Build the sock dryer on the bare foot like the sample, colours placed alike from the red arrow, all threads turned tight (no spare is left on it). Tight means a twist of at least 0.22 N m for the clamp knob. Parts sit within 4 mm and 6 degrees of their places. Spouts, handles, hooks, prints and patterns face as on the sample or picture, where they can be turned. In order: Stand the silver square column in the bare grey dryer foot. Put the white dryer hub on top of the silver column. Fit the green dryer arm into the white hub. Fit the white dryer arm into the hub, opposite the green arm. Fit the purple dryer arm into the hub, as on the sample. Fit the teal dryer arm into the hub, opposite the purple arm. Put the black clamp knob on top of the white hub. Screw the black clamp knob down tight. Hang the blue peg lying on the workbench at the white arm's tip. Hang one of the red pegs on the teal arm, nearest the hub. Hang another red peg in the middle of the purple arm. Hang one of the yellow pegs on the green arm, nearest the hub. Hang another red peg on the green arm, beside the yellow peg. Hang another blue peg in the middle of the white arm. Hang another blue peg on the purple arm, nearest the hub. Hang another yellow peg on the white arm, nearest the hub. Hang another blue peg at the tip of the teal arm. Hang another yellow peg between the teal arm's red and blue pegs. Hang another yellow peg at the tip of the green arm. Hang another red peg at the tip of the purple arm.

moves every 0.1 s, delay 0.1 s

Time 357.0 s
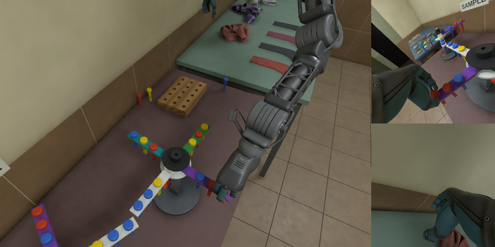C547 R538638591500600500445500584059t515509624i521584625m504584625r488585622e632601611 L533644323500600501560499580019t514471624i524437626m507436625r490457556e602581413

Lt501505500i500495500m500495500
Lt501506500i500493500m500494500r500502504
L500500500t501503500i500496500m500496500r500503506
Lm500499500r500503507
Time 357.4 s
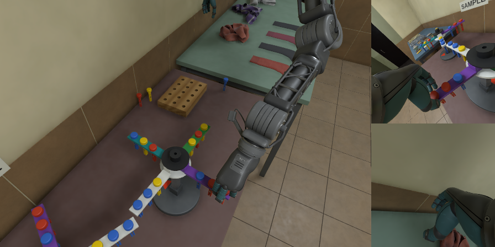C547 R538638591500600500445500584059t515509624i521584625m504584625r488585622e632601611 L533644323500600501560499580031t515476624i524431626m507431625r490458558e602581413

Lr500501506
hold
hold
hold
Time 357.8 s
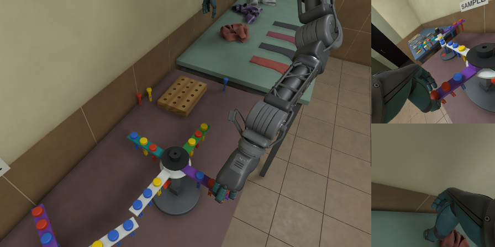C547 R538638591500600500445500584059t515509624i521584625m504584625r488585622e632601611 L533644323500600501560499580031t515477624i524430626m507430625r490460565e602581413

hold
hold
L501489501500499500500
L503476504500498500500t500505500i499494499m500494500
L506462512500496500500t500514500i499485499m500485500e526497502
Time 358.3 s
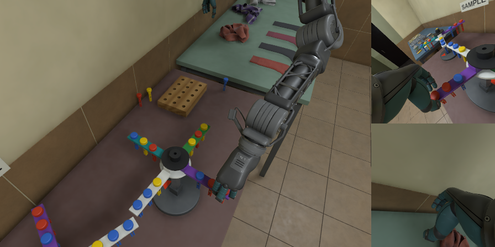C547 R538638591500600500445500584059t515509624i521584625m504584625r488585622e632601611 L533639324500600501559499581033t515477624i524429626m507429625r490460566e604580413

L510456520500494500500i500487500
L512454528500492500500i500492500
L514455532500489500500
L515457534500487500500
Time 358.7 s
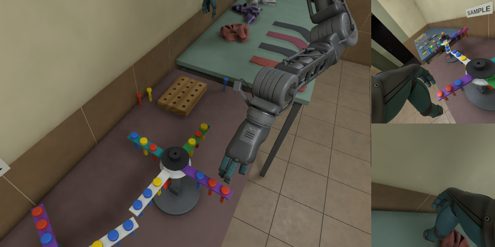C547 R538638591500600500445500584059t515509624i521584625m504584625r488585622e632601611 L537622334499600501550500586059t515490624i524416625m507416625r490460566e617581417

L516459535500485500500
L518468539500484500500
L519480541500483500500
L516498534500487499500
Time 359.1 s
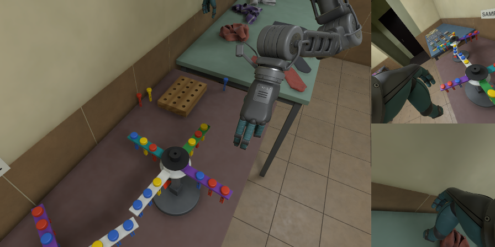C547 R538638591500600500445500584059t515509624i521584625m504584625r488585622e632601611 L544609350499600500531501595060t515491624i524416625m507415625r490460566e624585425

L510509521500492499500
L505510509
L502506503501499500500
L500502501
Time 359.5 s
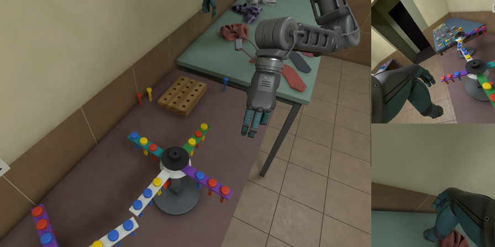C547 R538638591500600500445500584059t515509624i521584625m504584625r488585622e632601611 L547612355500600500524500597060t515491624i524416625m507415625r490460566e627588429

hold
hold
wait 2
L498491501500503500500e502495495
L495483502500507500500t500493500i500506500m500506500e502492491
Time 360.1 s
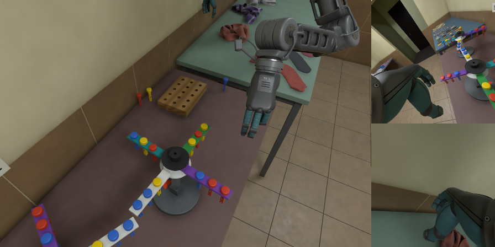C547 R538638591500600500445500584059t515509624i521584625m504584625r488585622e632601611 L547611356499600500525500597060t515491624i524416625m507415625r490460566e627587429

L490480503500513500500t500488500i500512500m500512500
L487485504500517500500t500497500i500501500m500501500
L486489505500519500500t500493500i500502500m500502500r500500499
L486493505500519500500t500497500i500504500m500504500r500500501
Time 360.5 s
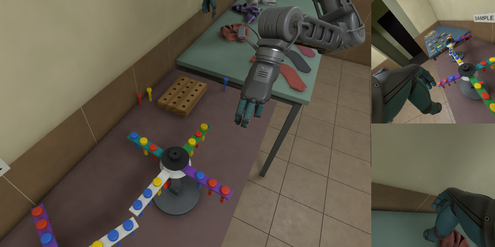C547 R538638591500600500445500584059t515509624i521584625m504584625r488585622e632601611 L542604357500600500545500589046t515483624i524421625m507421625r490460565e627584425

L486496504500519500500i500505500m500505500r500500501
L487498504500520500500t500500499i500501500m500501500
L488500504500520500500t500495499i500502499m500502499r500500499
L487501503500520500500t500501500i500501500m500501500r500499500
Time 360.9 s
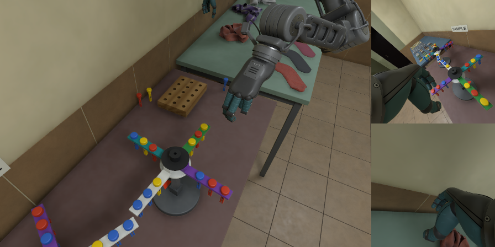C547 R538638591500600500445500584059t515509624i521584625m504584625r488585622e632601611 L537603359500600500567500574038t515479624i524426625m507426625r490460566e627581422

L487503503500519501500t500497500i500502500m500503500r500500499
L487504503500519501500t500494499i500504500m500504499r500500497
L487507504500519500500t500501500i500499500m499500500r500500501
L485509503500520500500i500499500m500499500r500500501
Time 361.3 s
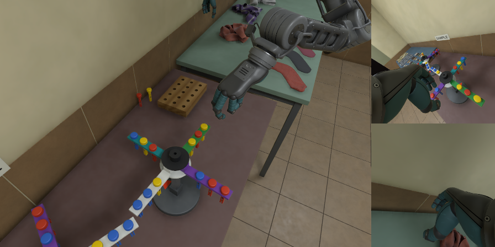C547 R538638591500600500445500584059t515509624i521584625m504584625r488585622e632601611 L531605360500600500585500553030t515475623i524429625m506429624r490460564e626579420

L483512503500520500500t500504501r500500502e492492489
L481515503500519500500
L480519504500519500500
L480522504500520500500
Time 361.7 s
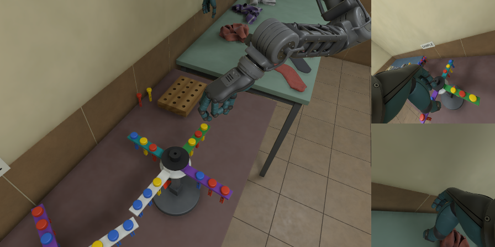C547 R538638591500600500445500584059t515509624i521584625m504584625r488585622e632601611 L524611361500600500596500528036t515479624i524427625m507428625r490460566e622577415

L481524504500520501500
L482525503500519500500
L485525504501519500500
L487524503500520500500
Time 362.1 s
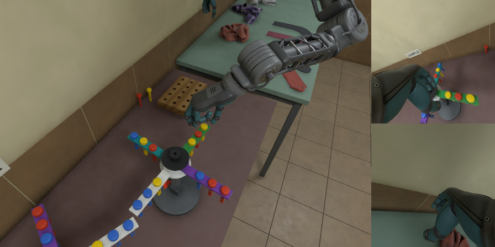C547 R538638591500600500445500584059t515509624i521584625m504584625r488585622e632601611 L517621363500600500600500502036t515479624i524427625m507428625r490460566e614576412

L489524503500520500500
L490524503500520500500
L491525504500519500500
L493525503500518500500
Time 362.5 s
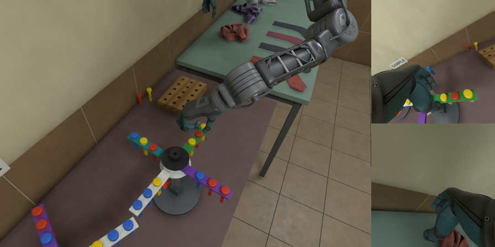C547 R538638591500600500445500584059t515509624i521584625m504584625r488585622e632601611 L513630364500600500597500474036t515479624i524427625m507428625r490460566e605576409

L494524503500515500500
L496520502500511500500
L498513501
L500506500
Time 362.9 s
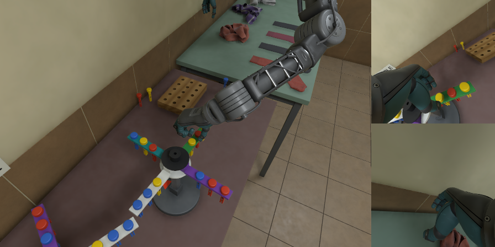C547 R538638591500600500445500584059t515509624i521584625m504584625r488585622e632601611 L511638364500600500591500459036t515479624i524427625m507428625r490460566e598576409

L500502500500500500500
hold
hold
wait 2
L500505500
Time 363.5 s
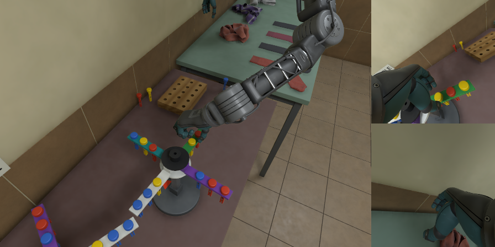C547 R538638591500600500445500584059t515509624i521584625m504584625r488585622e632601611 L511639364500600500591500459036t515479624i524427625m507428625r490460566e598577409

L500510500500499500500
L500513500
L500511500
L500507500
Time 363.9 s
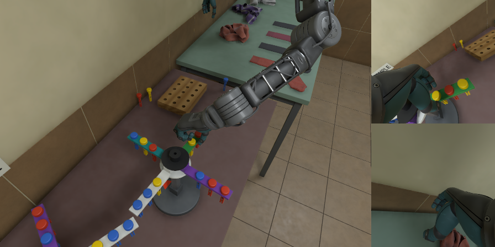C547 R538638591500600500445500584059t515509624i521584625m504584625r488585622e632601611 L511643364500600500592500460036t515479624i524427625m507428625r490460566e597578410

hold
hold
Lt500493500i500505500m500505500
Lt500488500i500511500m500511500
Lt500492500i500509500m500508500
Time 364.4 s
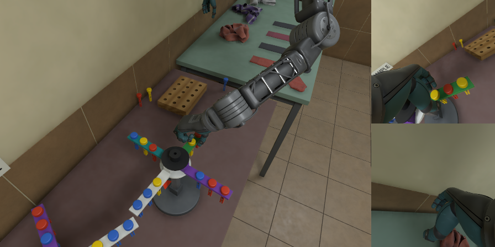C547 R538638591500600500445500584059t515509624i521584625m504584625r488585622e632601611 L511644364500600500592500460030t515475624i524430625m507430625r490460566e596578410

Lt500495499i500502500m500501500r500500499
Lt500496498m499500499r500500497
Lt500493498i500502499m499503499
Lt500495499r500500497
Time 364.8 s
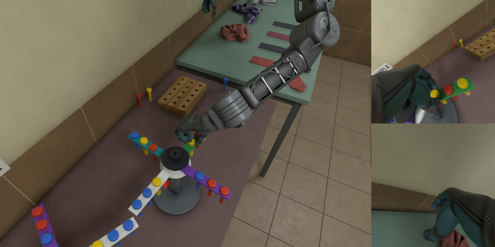C547 R538638591500600500445500584059t515509624i521584625m504584625r488585622e632601611 L511644364500600500592500460020t515469624i524434625m506434625r490460564e596578410

L500500500500498501500i499504499r500500497
L500500500500497501500m500504499r500500497
L501500500500497500500r500499498
Lt501496499i500501500m500503499
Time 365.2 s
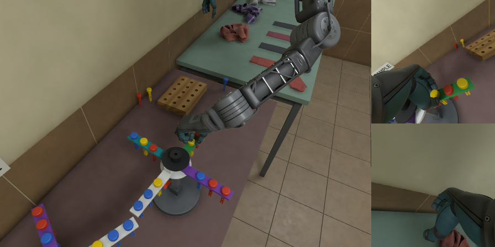C547 R538638591500600500445500584059t515509624i521584625m504584625r488585622e632601611 L511644364499600500593501462019t515469624i523436625m506435625r490460561e598579411

Lt500499500m500501500r500500501
Lt500501500i500499500m500499500
Lt500503500i500497500m500496500
Lt500504500i500496500m500495500
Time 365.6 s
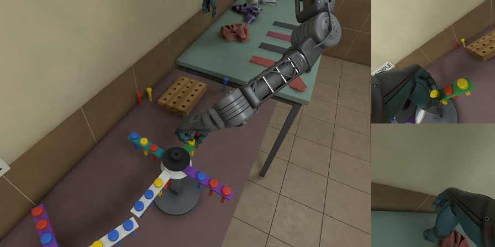C547 R538638591500600500445500584059t515509624i521584625m504584625r488585622e632601611 L511644364500600500593500463021t514471624i524435625m506434626r490459561e598579411

hold
Lt500503500m500499500r500500502
Li500499500r500500503
Lt501502500r500500504
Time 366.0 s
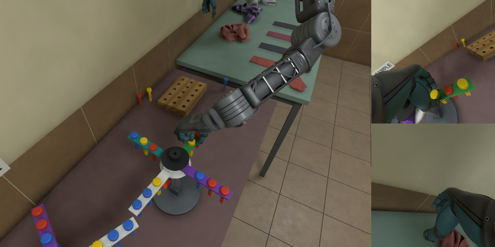C547 R538638591500600500445500584059t515509624i521584625m504584625r488585622e632601611 L511644364500600500593500463029t514474624i524431625m506430626r490460562e598579411

hold
hold
hold
Lt500496500i500505500m500506500
hold
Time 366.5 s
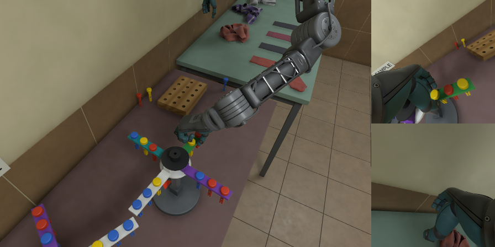C547 R538638591500600500445500584059t515509624i521584625m504584625r488585622e632601611 L511644364500600500593500463028t515475624i524432625m506431626r490459566e598579411

Lt500496500i500505500m500506500
Lt500496500i500505500m500500499
Lt500499500
Lt500497499i500501499m500503499
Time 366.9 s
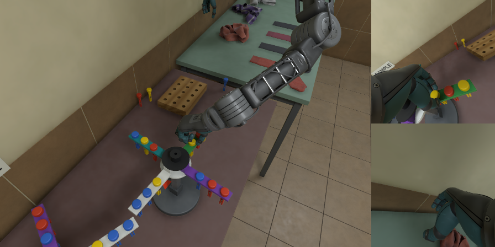C547 R538638591500600500445500584059t515509624i521584625m504584625r488585622e632601611 L511644364500600500593500463020t515472624i524437626m506435625r490459566e598579411

Lt500494498i499502499m500505499r500500497
hold
L499500500r500500497
L498500501t500496499r500500497
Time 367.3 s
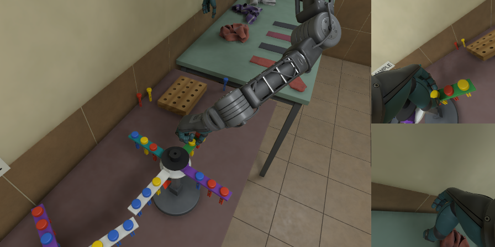C547 R538638591500600500445500584059t515509624i521584625m504584625r488585622e632601611 L511644364500600500593500463019t515471624i523437625m506437625r490459563e598579411

hold
Lr500499497
hold
hold
hold
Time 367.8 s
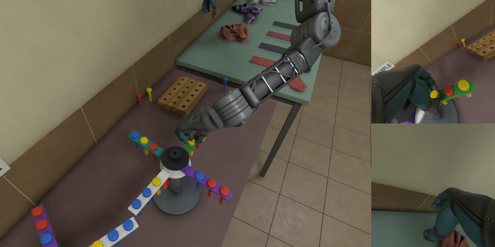C547 R538638591500600500445500584059t515509624i521584625m504584625r488585622e632601611 L511644365500600500593500463019t515471624i523437625m506437625r490458559e597579411

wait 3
L499500501
L498500502
hold
Lt500497500
Lt500499500i500501500m500501500
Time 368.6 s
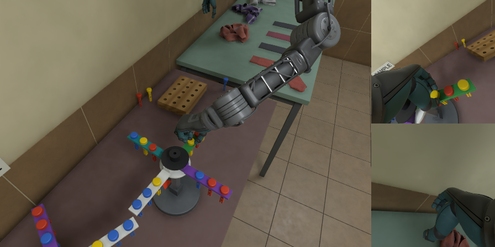C547 R538638591500600500445500584059t515509624i521584625m504584625r488585622e632601611 L510644365500600500593500463019t515471624i523437625m506437625r490458559e597579411

Lt500501500i500499500m500499500
Lt500503500i500496500m500496500
Lt500504500i500495500m500495500
hold
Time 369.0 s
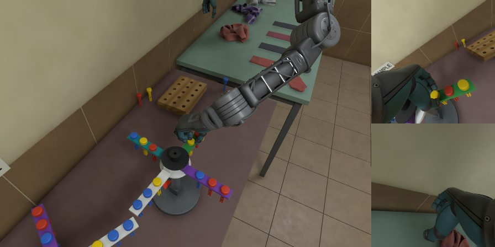C547 R538638591500600500445500584059t515509624i521584625m504584625r488585622e632601611 L510644365500600500593500463024t515474624i523435625m506435625r490458559e597579411

Lt500501500i500496500m500497500r500501503
Lt500501500m500498500r500501505
Lr500501505
Lm500499500r500500504
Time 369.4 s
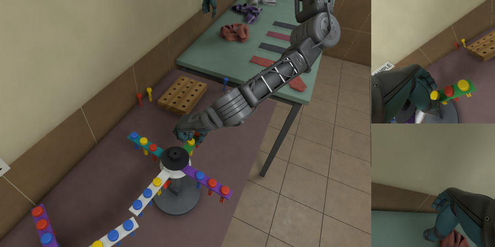C547 R538638591500600500445500584059t515509624i521584625m504584625r488585622e632601611 L510644365500600500593500463030t515476624i523431625m506431625r490460563e597579411

hold
hold
L502488501500498500500
L505475502500495500500t500506500i500493500m500494500
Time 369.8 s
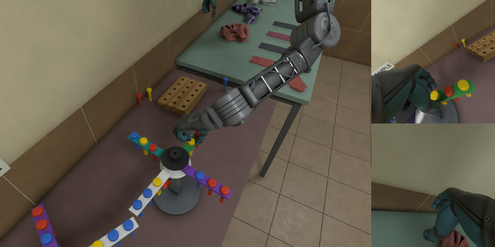C547 R538638591500600500445500584059t515509624i521584625m504584625r488585622e632601611 L510644365500600500593500463031t515476624i523430625m506430625r490459565e598579411

L512465507500489500500t500514500i500485500m500486500
L519464513500484500500
L525466520500480500500
L527467523500479500500
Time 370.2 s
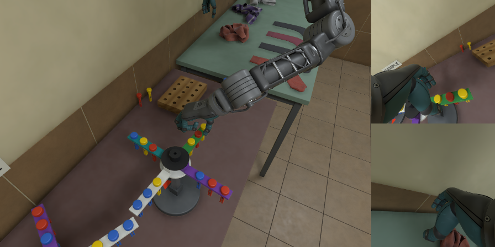C547 R538638591500600500445500584059t515509624i521584625m504584625r488585622e632601611 L516630369500600500598500479057t515489624i523416625m506417625r490459565e615578413

L528468528500479500500
L528469532500479500500
L529474535501479500500
L528480536501480500500
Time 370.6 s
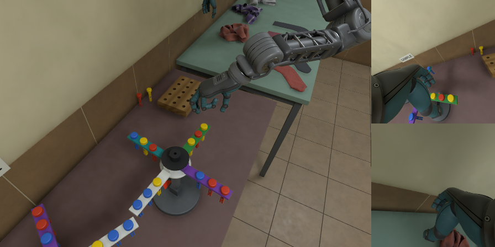C547 R538638591500600500445500584059t515509624i521584625m504584625r488585622e632601611 L527618381500600499600500509060t515490624i523415625m506416625r490459565e632579424

L526492533501480500500e531505533
L524502529501480500500
L518512521501485500500
L511516514500490500500
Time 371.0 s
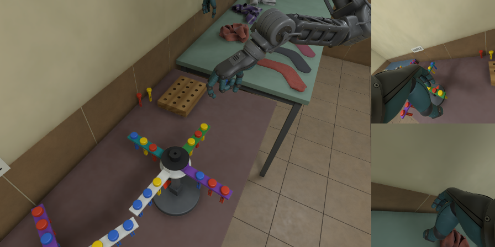C547 R538638591500600500445500584059t515509624i521584625m504584625r488585622e632601611 L537615394500600500593500536060t515490624i523415625m506416625r490459565e643582437

L505512506
L502506502500498500500
hold
hold
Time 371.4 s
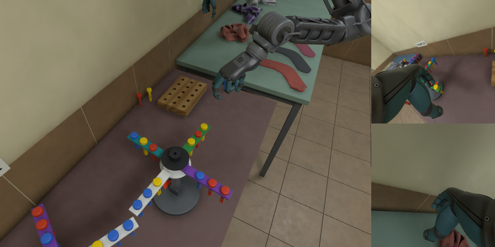C547 R538638591500600500445500584059t515509624i521584625m504584625r488585622e632601611 L539620396499600500591501542060t515490624i523415625m506416625r490459565e644583441

hold
hold
hold
hold
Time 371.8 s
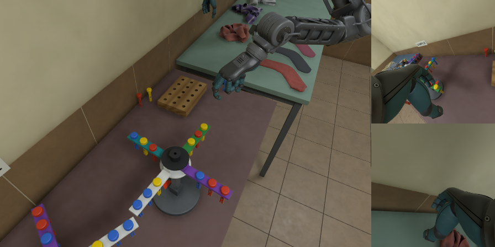C547 R538638591500600500445500584059t515509624i521584625m504584625r488585622e632601611 L539620396499600500591500542060t515490624i523415625m506416625r490459565e644583441

hold
hold
hold
hold
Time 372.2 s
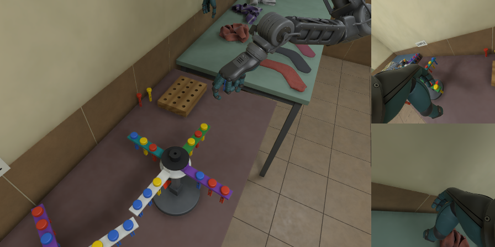C547 R538638591500600500445500584059t515509624i521584625m504584625r488585622e632601611 L539620396499600500591500541060t515490624i523415625m506416625r490459565e644583441

done
